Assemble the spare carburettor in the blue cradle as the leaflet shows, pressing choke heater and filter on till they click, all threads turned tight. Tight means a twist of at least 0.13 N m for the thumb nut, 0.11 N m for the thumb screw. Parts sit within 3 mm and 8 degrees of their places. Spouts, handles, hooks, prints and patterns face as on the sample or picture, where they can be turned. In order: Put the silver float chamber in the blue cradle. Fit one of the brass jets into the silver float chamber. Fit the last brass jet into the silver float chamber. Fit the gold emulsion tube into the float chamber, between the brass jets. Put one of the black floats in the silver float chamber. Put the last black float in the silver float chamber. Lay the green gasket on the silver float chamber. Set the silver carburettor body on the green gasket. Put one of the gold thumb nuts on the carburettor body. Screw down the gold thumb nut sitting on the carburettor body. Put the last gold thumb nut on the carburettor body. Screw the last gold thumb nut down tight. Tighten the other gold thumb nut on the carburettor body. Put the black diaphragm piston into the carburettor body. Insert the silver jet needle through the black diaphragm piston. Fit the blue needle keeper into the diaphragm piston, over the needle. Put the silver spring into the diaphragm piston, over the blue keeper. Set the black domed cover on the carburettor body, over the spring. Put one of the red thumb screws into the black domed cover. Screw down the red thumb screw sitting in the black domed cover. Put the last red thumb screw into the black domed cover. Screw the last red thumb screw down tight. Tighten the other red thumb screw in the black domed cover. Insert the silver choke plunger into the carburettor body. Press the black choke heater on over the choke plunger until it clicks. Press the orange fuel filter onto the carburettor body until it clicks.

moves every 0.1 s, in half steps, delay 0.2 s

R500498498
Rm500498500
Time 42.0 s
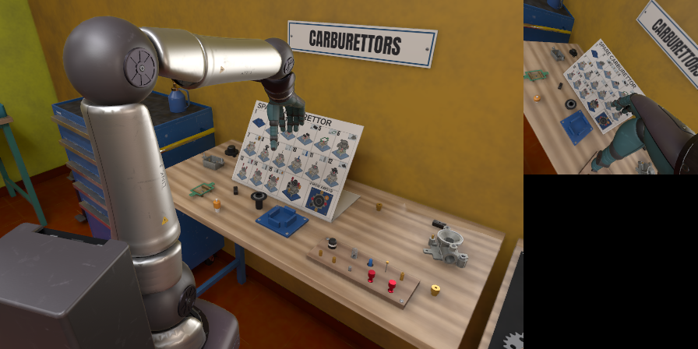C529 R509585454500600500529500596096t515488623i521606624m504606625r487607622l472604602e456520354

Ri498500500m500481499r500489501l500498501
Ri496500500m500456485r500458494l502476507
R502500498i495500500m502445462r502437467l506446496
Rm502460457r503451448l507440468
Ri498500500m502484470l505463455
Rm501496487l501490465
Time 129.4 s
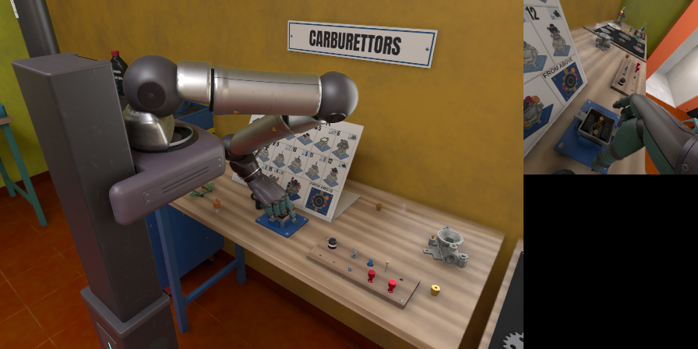C529 R508651468514598517576501435070t515489623i515604624m507543574r490540566l479539559e534553428

R458434532495464503500t500505501i500495501
R433446551493458504500t500509502i500491502m500500498r500500498l500500498
R418466565493454504500t500502500i500497500m500501500r500500499l500500501e483496590
R409488571493454504500t500505501i500495501m500500499r500500499l500500499
R407502571493454504500t500505501i500495501m500500497r500500497l500500498
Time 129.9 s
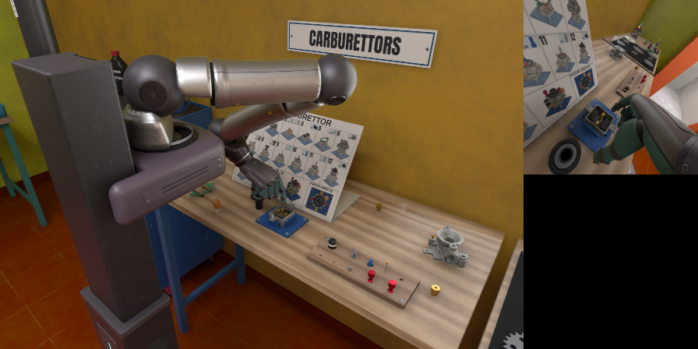C529 R498639476507599516590500457054t515499626i515593626m507543573r490540565l479539558e533546438

R407508571492454502500t500498500i500501500m500500501r500500501l500500501e455526612
R405512572492454502500t500501500i500498500m500500501r500500501l500500501e450522609
R405512572492454500500t500503500i500496500m500500497r500501498l501501498e445524604
R405512572492452500500t500505500m500500497r500500497l501501497e440516599
R407512571492452500500m500500497r500500497e434514592
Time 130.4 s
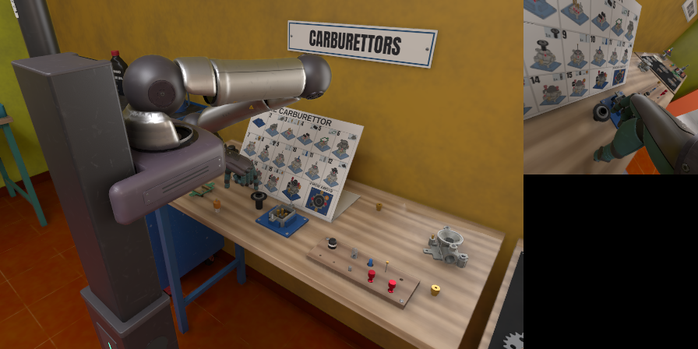C529 R477640492501599510600500491049t515502626i515589627m507543572r490541564l478540558e523551462

R407512571492454500500t500493498i500509498m500500504r500500502l500499503e433508586
R407514571494454499500r500501503e429506581
R409516569494456499500t500494499r500500502e430506573
R419518561494460499500r500500502e435508559
R431520550496466499500
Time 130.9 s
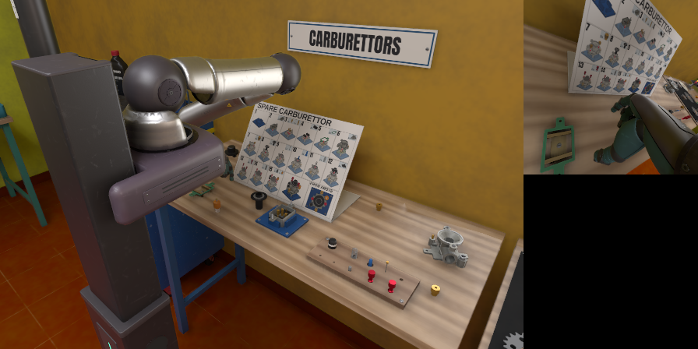C529 R457644508499600504596500527057t515498624i515596625m507543574r490541565l479539559e508553481

R451520537498472498500
R467520526498478498500
R481518514498486500500
R489516506500490500500
R496510499500494500500
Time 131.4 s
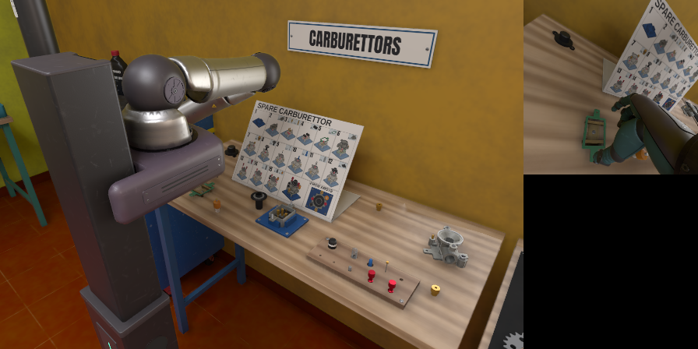C529 R445649516500600500589500546058t515497624i515596625m507543574r490541566l479539559e498555489

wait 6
R502498498
hold
hold
hold
hold
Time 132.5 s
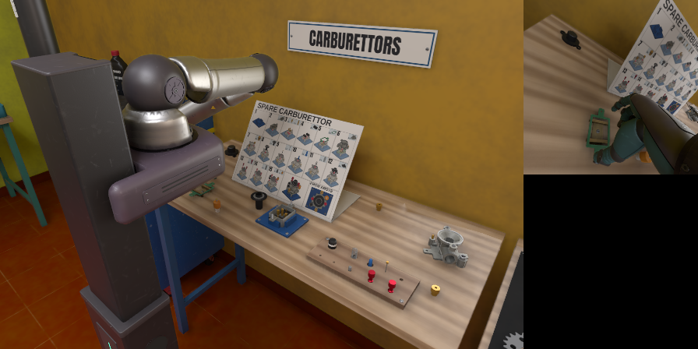C529 R445650516500600500588500548058t515497624i515596625m507543574r490541566l479539559e497555489

hold
R500518498
R500536500500502500500
R500546498
R500542498e490532500
R500528498
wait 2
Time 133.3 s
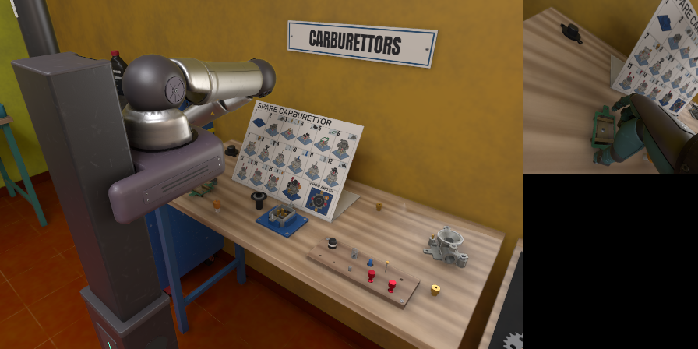C529 R445658517500600500588500547058t515497624i515596625m507543574r490541566l479539559e496560489

Rt500505500i500493501
hold
Rt500504500i500494500
Rt500504500i500497500
Rt500504500i500497500
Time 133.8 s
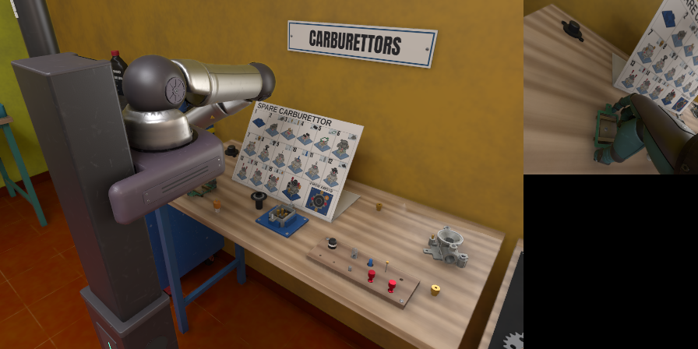C529 R445659517500600500588500547050t515502625i515590626m507543574r490541566l479539559e495561489

Rt500504500i500495500
Rt500501500i500499500
Rt500504500i500497500m500500499r500500498l500500499
Rm500500497r500500497l500500498
Rt500505500i500496500l501500497
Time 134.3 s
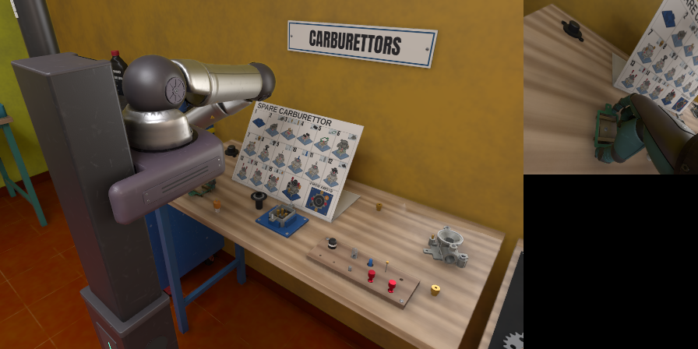C529 R445659517500600500588500547047t515504624i515588625m507543574r490541566l479539559e495561489

Ri500495500m500500497r500500497
Rm500500497l500501498
hold
hold
R503478495
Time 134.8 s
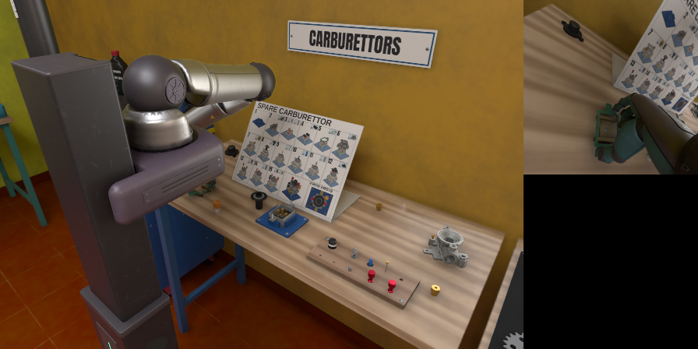C529 R445659517500600500588500547046t515505624i515587625m507544569r490541561l479540556e495561489

R512458489
R537440472
R566438453e566444457
R590446435e586438436
R605458426e589440421
R610470421e587442412
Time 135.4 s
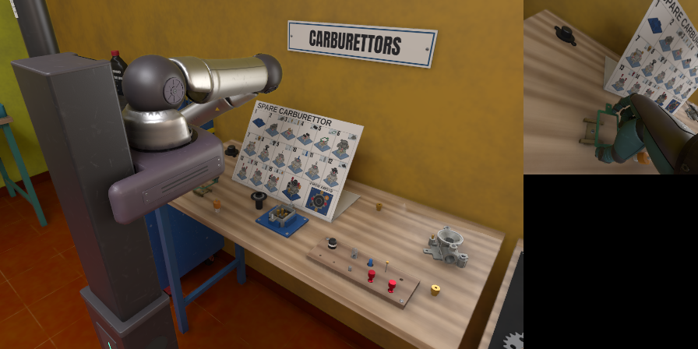C529 R452649512500600500588500547046t515505624i515587625m507543568r490541561l478540555e506551483

R612474421
R612478421
R612478421e562426390
R611478419e554424382
R612478421e544424374
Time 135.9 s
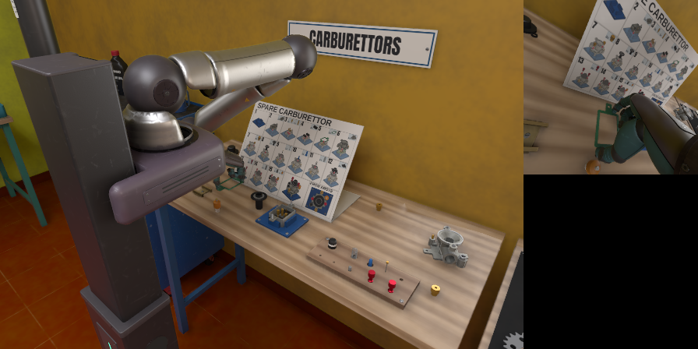C529 R477643495500600500588500548046t515505624i515587625m507543568r490541561l478540555e523536462

R612482421
R608488421
R597500430
R579512442e508470416
R555524460
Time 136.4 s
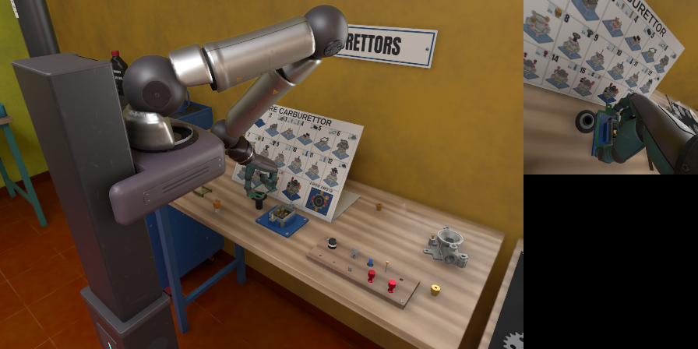C529 R499639480500600500588500547046t515505624i515587625m507543568r490541561l478540555e530522440

R535530474
R518530488
R505526495
R500516498
hold
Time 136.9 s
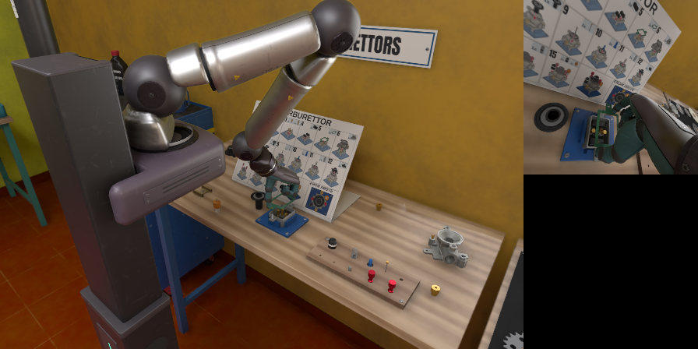C529 R512644471500600500588500548046t515505624i515587625m507543568r490541561l478540555e532522428

hold
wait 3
R496500501
hold
hold
hold
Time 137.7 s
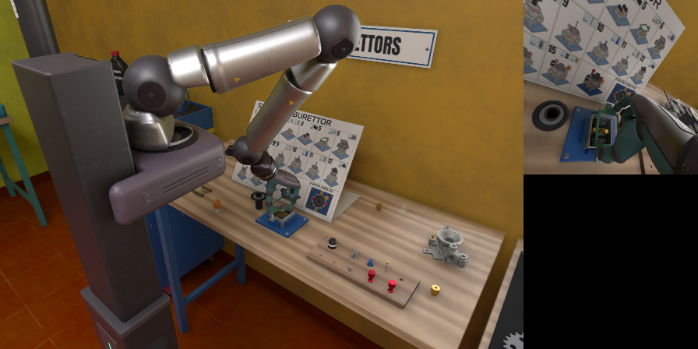C529 R512646471500600500588500547046t515505624i515587625m507543568r490541561l478540555e532523428

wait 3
R500502498
R500506498502500502500
R500510498
R500512498502502502500
R500512498
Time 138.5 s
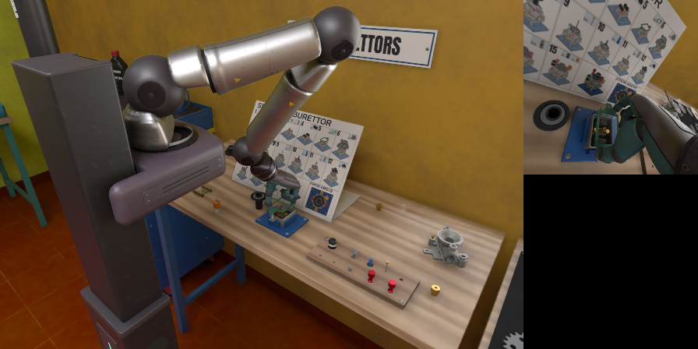C529 R512647472499600501588500547046t515505624i515587625m507543568r490541561l478540555e533524428

R500512498
R498512498
R498512498
R498512498
R500512498
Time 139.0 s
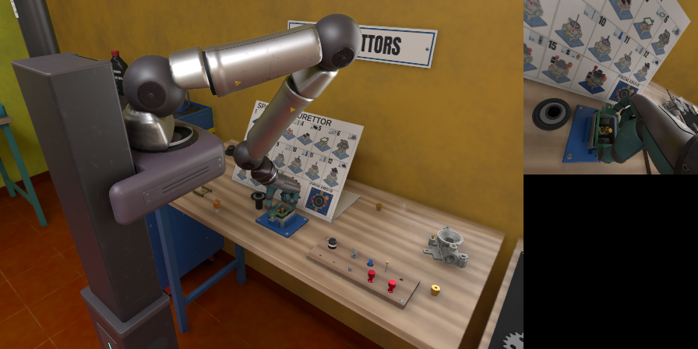C529 R512650471499600501588500547046t515505624i515587625m507543568r490541561l478540555e533527428

R500510500
hold
hold
R498498498
hold
hold
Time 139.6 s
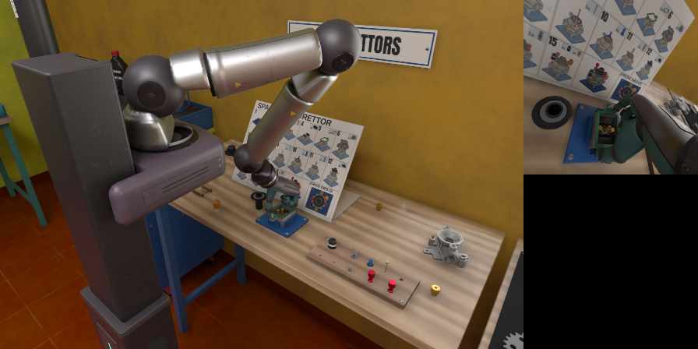C529 R512652472499600501588500547046t515504624i515587625m507543568r490541561l478540555e534529429

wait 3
Rt500503500i500498500
Rt500501500i500499500
Rt500498500i500502500
Rt500496500i500504500
Rt500491500i500509500m500500501r500500501l500500501
Rt500494500m500500503r500500502l500500502
Ri500504500m500500504l501499503
Rm500500504r500500502
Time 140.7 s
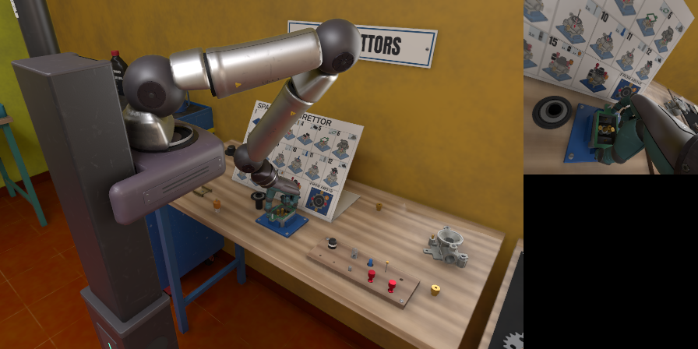C529 R512652471499600501588500547057t515498624i515595625m507543569r490541562l478540556e534529429

Rt500501500r500500502l500500502
Rr500500502l500500501
hold
Rm500500501
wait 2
R500480498
R500458498t500505500i500495500
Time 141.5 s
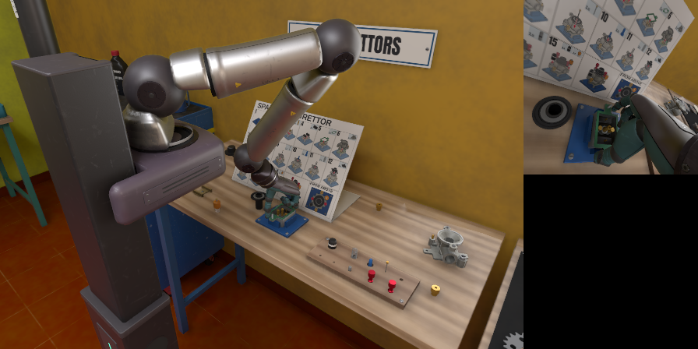C529 R512652471499600501588500547058t515497624i515597625m507543574r490541565l479539559e534529429

R503432497500498500500t500505501i500496501m500500499
R511418494t500504500i500496500m499500500
R537414484t500504500i500497500m500500499e464386455
R567422471500498500500t500500499i500499500m500500501e457384434
R596444461500496500500t500503500i500498500m500500499e457406423
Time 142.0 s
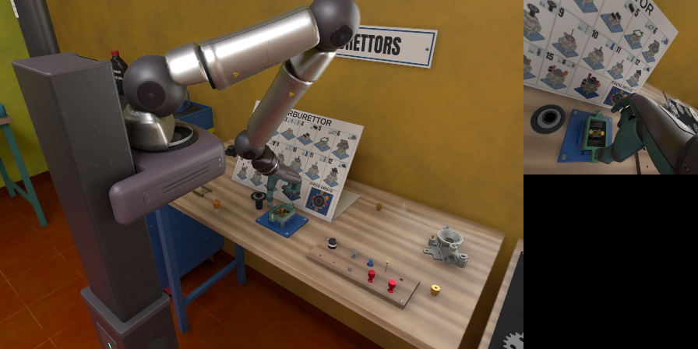C529 R514638471499600501588500548049t515503625i515591626m506543574r490541565l479539559e529512425

R611466455t500498500i500501500m500500501e464434428
R618486452500496500500e476464436
R620498451t500498500e487484439
R620502451500496500500
R620504451
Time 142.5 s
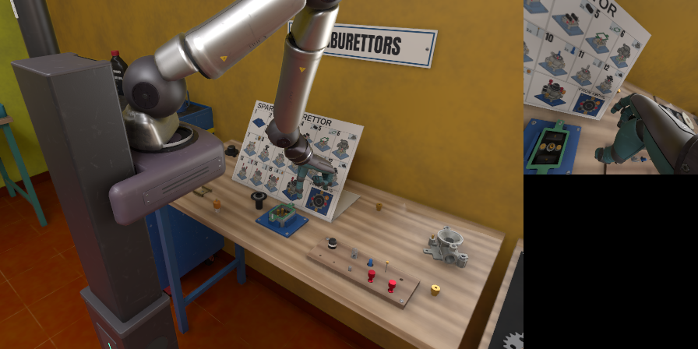C529 R538631462499600501587501550050t515502624i515591626m506543575r490541565l479539559e522498410

R620502451500496498500
R620502451
R620502451
R618504452500498498500
R618504452500496498500
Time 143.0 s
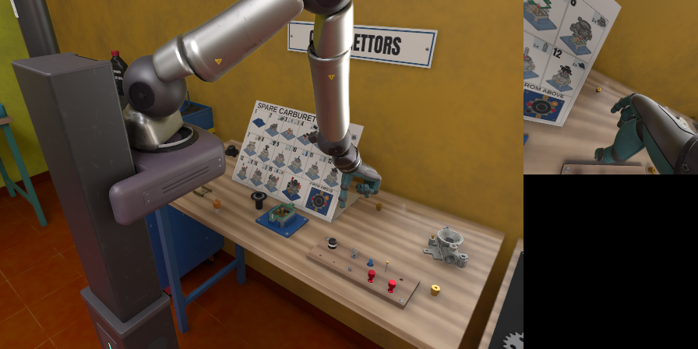C529 R563632452499600501586501552050t515502624i515592626m506543575r490541565l479539559e522500402

R619504454
R621502453
R618502452500498498500
R617504452500496498500
R611506454
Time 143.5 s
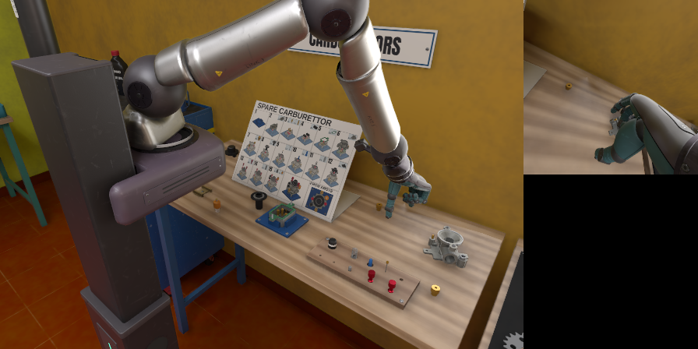C529 R593633441499600500584501554050t515502624i515592626m506543575r490541565l479539559e526511394

R598508460
R581510468500498498500
R558514477
R541516483
R524518489
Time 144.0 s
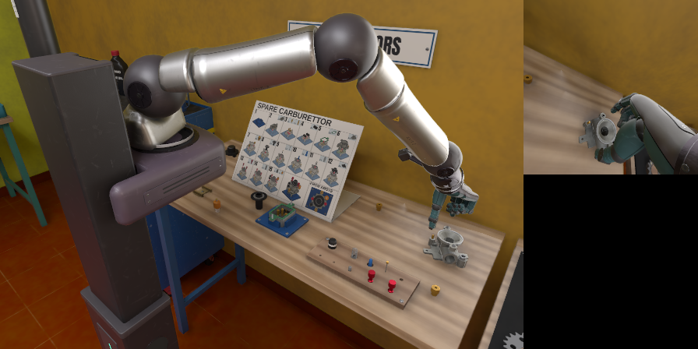C529 R613635433499600500583501555050t515502624i515592626m506543575r490541565l479539559e529523392

R513516495
hold
hold
hold
hold
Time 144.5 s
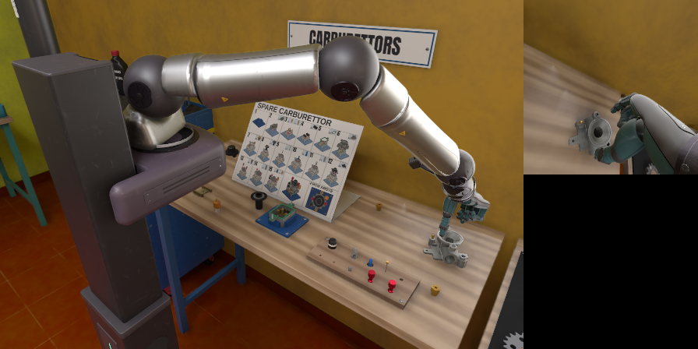C529 R618639432500600500583500556050t515502624i515592626m506543575r490541565l479539559e531531393

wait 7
R496516499
R496534499500498500500
R496546499
R498542498
R498526498
R496512499
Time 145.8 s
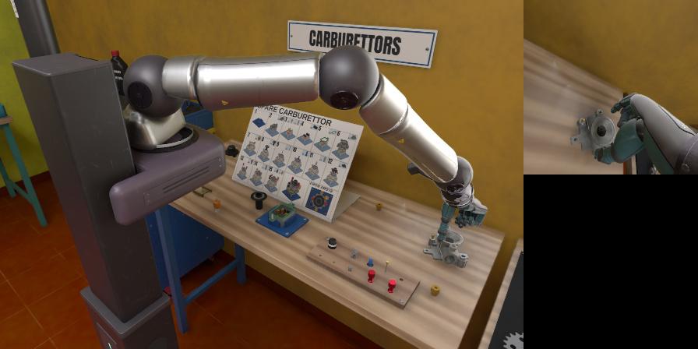C529 R618645431500600500583500556050t515502624i515592626m506543575r490541565l479539559e532537393

hold
Rt500505500i500497500
hold
R498498500t500505500i500497500
Rt500504500i500497500
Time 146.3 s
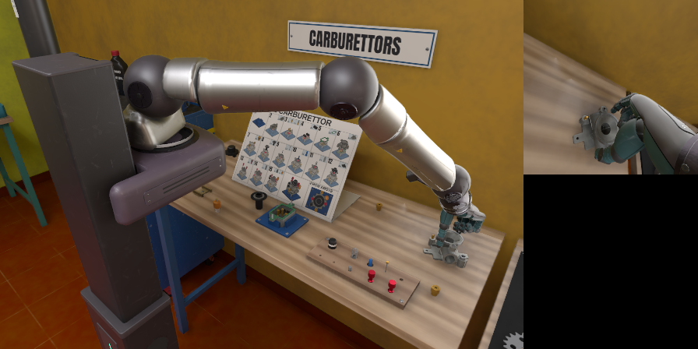C529 R617647431500600500583500556049t515503624i515591626m506543575r490541565l479539559e532539393

Rt500504500i500497500
Rt500504500i500497500
Rt500504500i500496500
Rt500499500
Ri500496500
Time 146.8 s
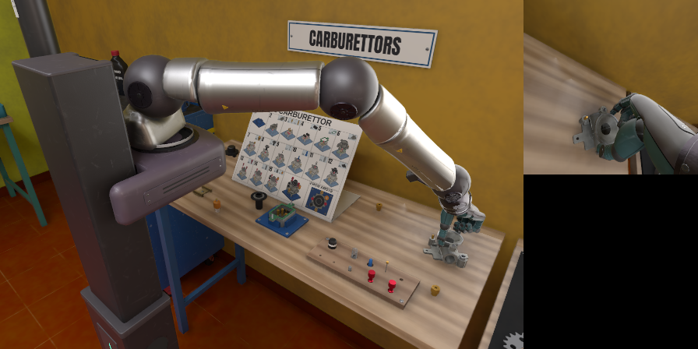C529 R617647431500600500583500556038t515511624i515585626m506543575r490541565l479539559e532539393

Rt500499500i500501500
Rt500507500i500495500m500500499
Rt501514499i501488499m500500497r500500497l500500497
Rt501518498i501483498l501500497
Rm500500497r500500497
Rt501518497i502482497m500500497r500500497l501501498
Rm500500497l500500498
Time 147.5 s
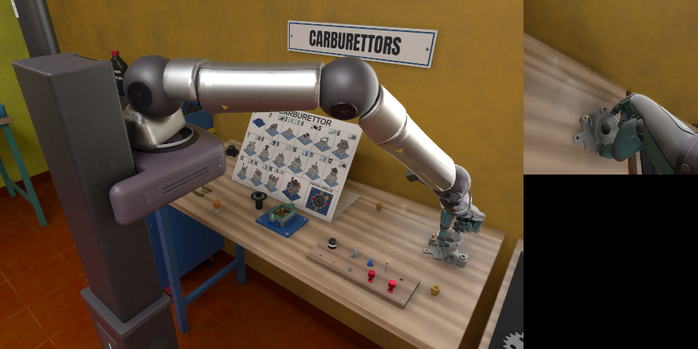C529 R617647431500600500583500556035t515513624i515582626m506543572r490540563l479539556e532539393

Rt501518498m500500497r500500497l500500498
Ri501482498m500500497r499500497l500500498
R496494501
R490484500500506500500m500500497r500501498l500501498
R482472502502512500500
R462462506502524498500m500500497r500501498
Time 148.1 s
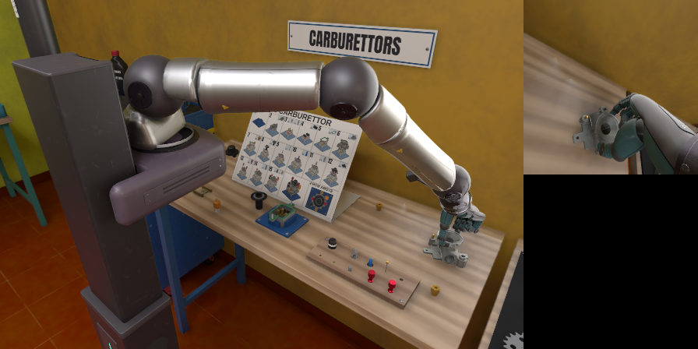C529 R617647432500600500583500556035t515513624i515582625m506543567r490540558l479540553e532538393

R439462509500532500500
R419466511498540500500m500501498r499501499l500501499
R410470511500544500500
R408474510500546500500
R408476510500546500500e484422596
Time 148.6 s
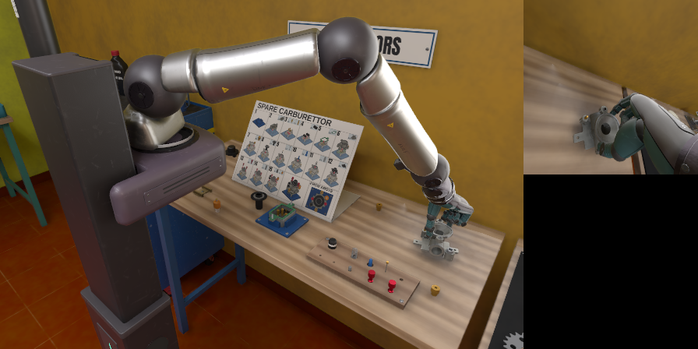C529 R606641433500600500593500537035t515513624i515582625m506544563r490542556l478541551e530518401

R409478514498546500500e480432605
R408480518498548500500
R409480524498546500500
R410482528498546500500
R411482532498546500500
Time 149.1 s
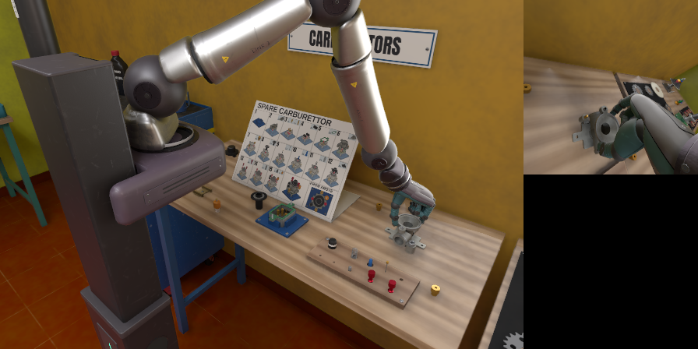C529 R586636436501600501600499502035t515513624i515581625m506545563r490542556l478542551e525503423

R411484534500546502500
R412486536500546502500e458478599
R412486537500546502500e457482587
R413488541498546500500e458486581
R415488543498546500500e458488570
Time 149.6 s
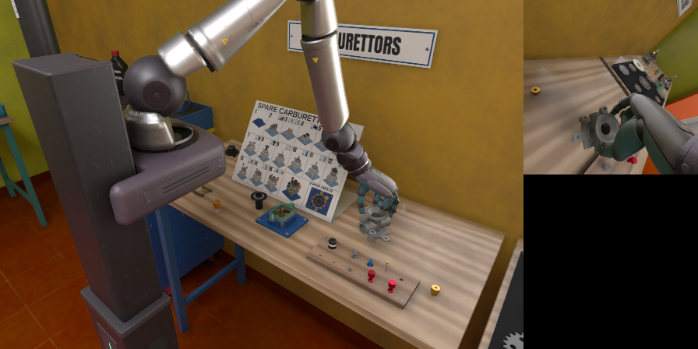C529 R569633442501600501596500471035t515513624i515581625m506545563r490542556l478542551e518497441

R416490545498546502500
R416490545500546502500
R414490545500544502500
R415490543500544502500
R415490543500546502500
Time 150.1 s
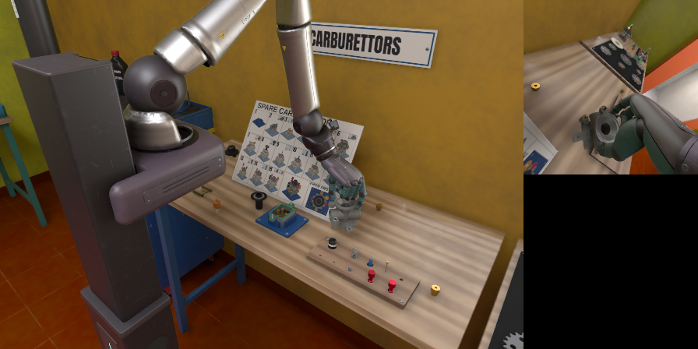C529 R549631452501600500577499436035t515513624i515581625m506545563r490542556l478542551e508493456

R417490543500546502500
R416490545500546500500
R418490544500546500500
R417492543500546502500
R421494540500544502500
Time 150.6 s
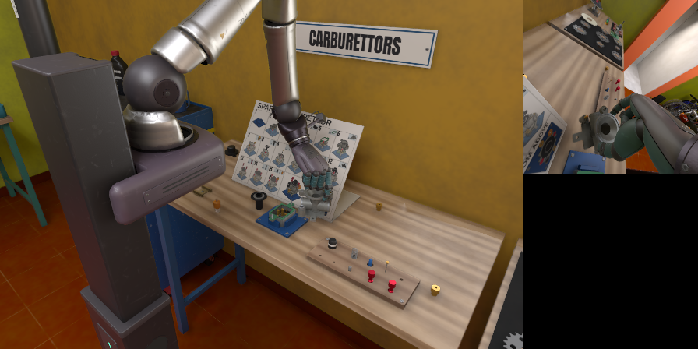C529 R530629462501600500550499413035t515513624i515581625m506545563r490542556l478542551e505493462

R430500536500538502500
R441504529500532500500
R456508522500526500500
R470510515500520500500
R483512508500514502500
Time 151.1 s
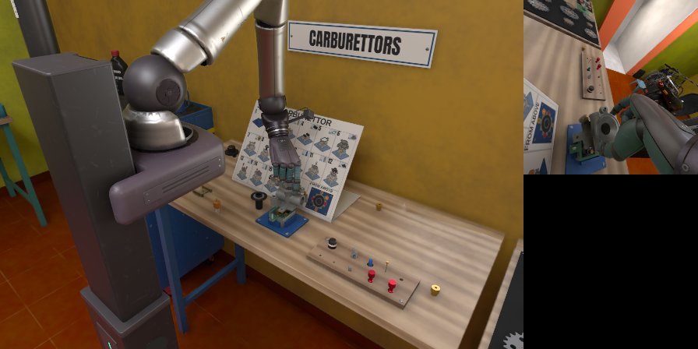C529 R515629470501600499522499402035t515513624i515581625m506545563r490542556l478542551e503496466

R492512502500510502500
R496508499
hold
hold
hold
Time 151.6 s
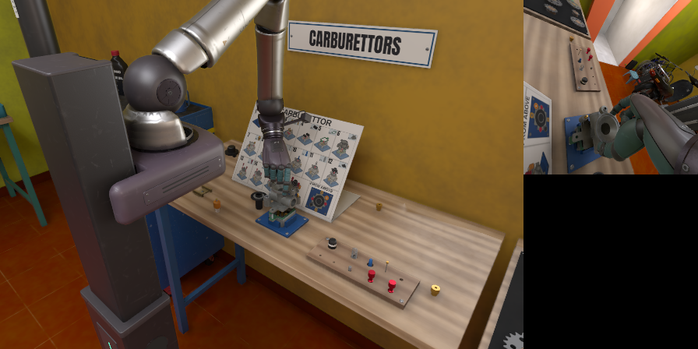C529 R511631472500600499513499401035t515513624i515581625m506545563r490542556l478542551e505498467

hold
Rt500518497m500501500r500501500
R502498498
R503498497
hold
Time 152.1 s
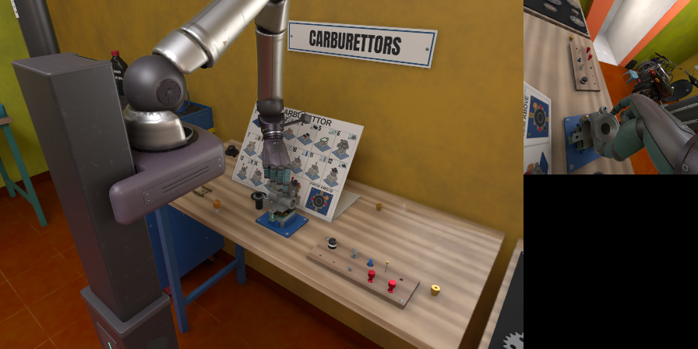C529 R511632472500600499513499401036t515513624i515581625m506545562r490542556l478542551e505498467

R501498496
hold
hold
hold
hold
